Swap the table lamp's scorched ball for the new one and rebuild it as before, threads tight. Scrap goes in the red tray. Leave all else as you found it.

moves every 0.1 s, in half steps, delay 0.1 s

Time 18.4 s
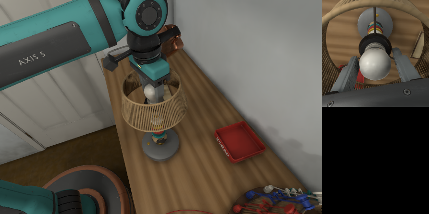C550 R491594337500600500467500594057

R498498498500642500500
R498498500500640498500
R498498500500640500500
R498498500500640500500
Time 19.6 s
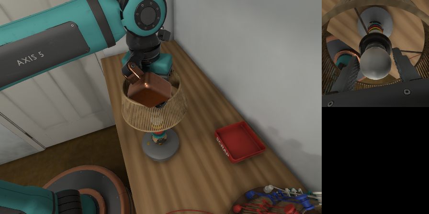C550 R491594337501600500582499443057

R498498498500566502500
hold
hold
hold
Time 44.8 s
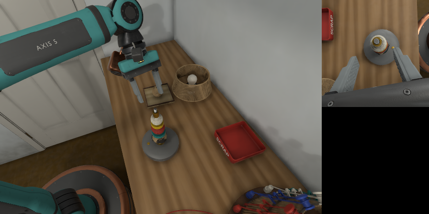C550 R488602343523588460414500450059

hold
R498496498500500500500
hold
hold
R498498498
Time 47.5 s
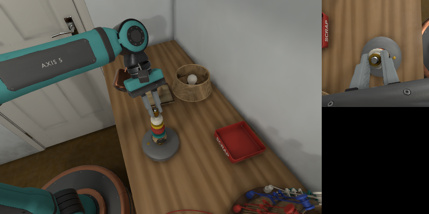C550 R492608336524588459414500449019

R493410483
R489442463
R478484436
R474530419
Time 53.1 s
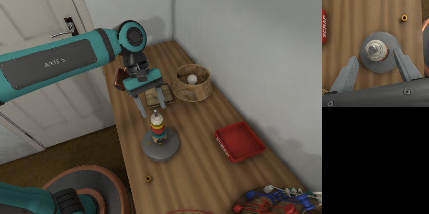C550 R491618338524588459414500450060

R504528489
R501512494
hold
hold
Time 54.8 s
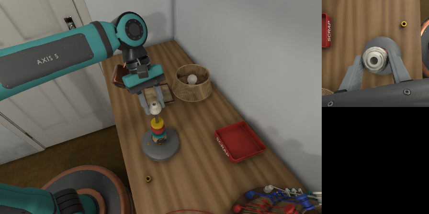C550 R492601336524589460414501449041

R497458442
R497502413
R499542399
R497574399
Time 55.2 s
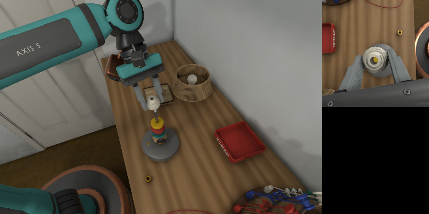C550 R492599324524589460414501450041

R499594409
R498608417
R497614424
R495616428
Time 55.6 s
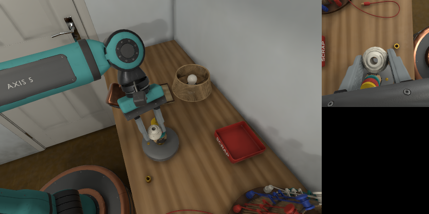C550 R492614311524588460414500450041

R496614430
R498614430
R499618436
R498622446
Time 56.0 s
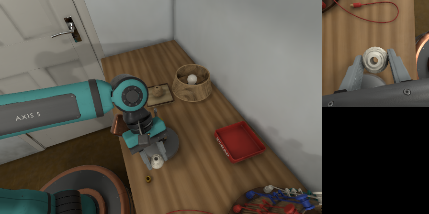C550 R492637297524588460414500449041

R496622462
R497614480
R497594492
R498568498
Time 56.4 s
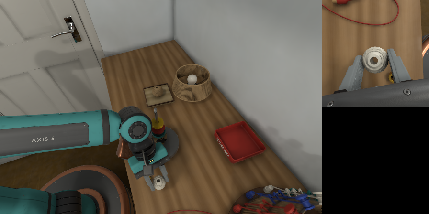C550 R492657292524588460414500450041

R498544500
R498530500
R498520500
hold
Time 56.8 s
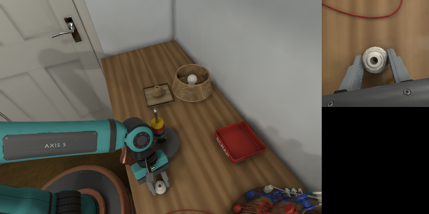C550 R492663292524588460414500450041

hold
hold
R498498498500500500521
hold
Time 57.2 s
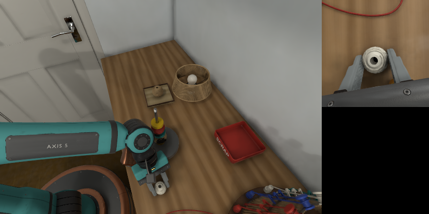C550 R492664292524588460414500449051

hold
R498498500
R498490500
R498476500
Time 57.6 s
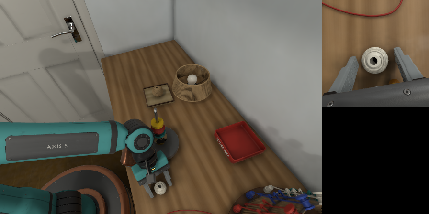C550 R492664292524588460414500449062

R500450500
R500418502
R504392512
R508376525
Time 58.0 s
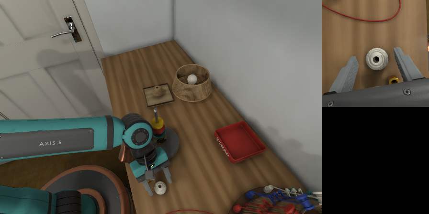C550 R492652293524588460414500449062

R516374542
R523380557
R526384569
R528388577
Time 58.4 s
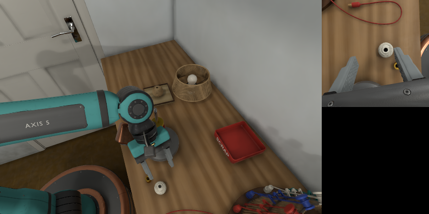C550 R496632301524588460414500449062

R521394586
R512404595
R498424609
R479448618
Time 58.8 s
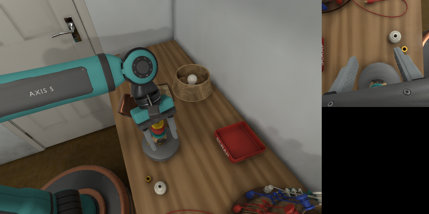C550 R498614320524588460414500450062

R463474621
R450498616
R450510598
R458516573
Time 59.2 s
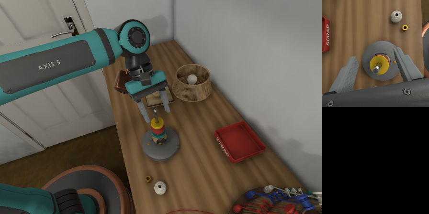C550 R490613339524588460414501449062

R472512545
hold
R493502507
hold
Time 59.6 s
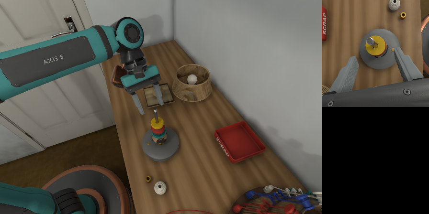C550 R488614343524588460414500450062

hold
hold
R502510490
R507522481
R514544470
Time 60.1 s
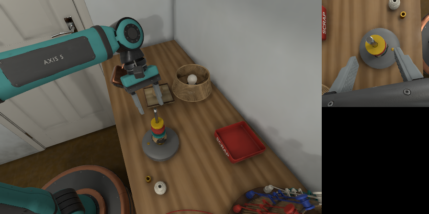C550 R488615342524588460414500450062

R517558465
R516560469
R511548478
R504528489
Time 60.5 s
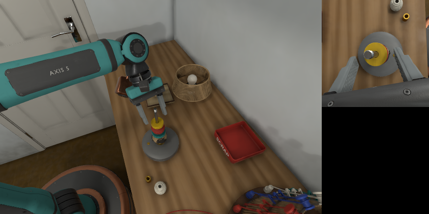C550 R491626337524588460414500450062

hold
hold
hold
R498498498500500500475
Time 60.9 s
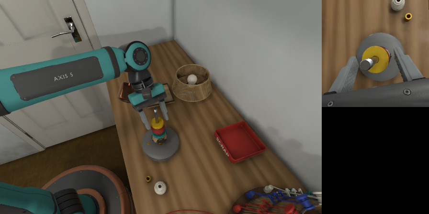C550 R492628336524588460414500450062

hold
hold
hold
R498494498
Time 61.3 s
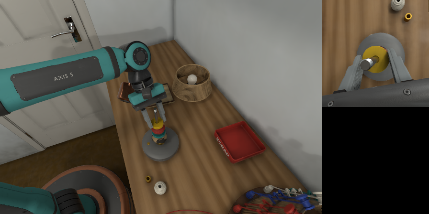C550 R492628336524588460414500450042

R498484498
R498466498
R498436498
R498406498
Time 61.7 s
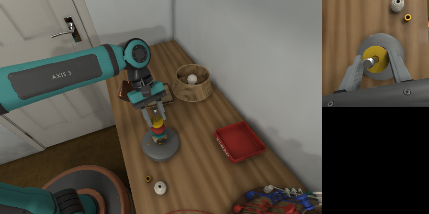C550 R492623336524588460414500450042

R498382498
R498374498
R490386501498500500500
R479410507
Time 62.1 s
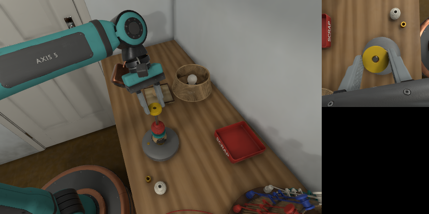C550 R491603336524589460414500450042

R454454519
R434498530
R422546534
R424580533
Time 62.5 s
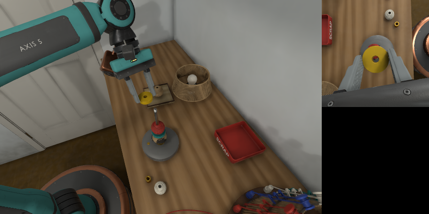C550 R482600341524588459414500449042

R435604528
R445616524
R451622521
R452624519
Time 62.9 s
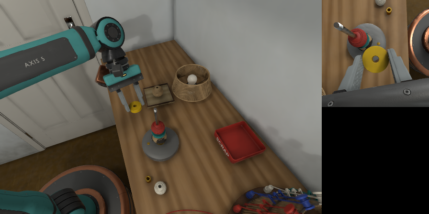C550 R471622346524588459414500450042

R454624519
R456624519
R462626516
R471626510
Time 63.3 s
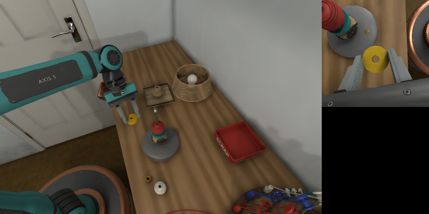C550 R465641349524588459414500449042

R481618505
R490602501
R496576501
R498552500
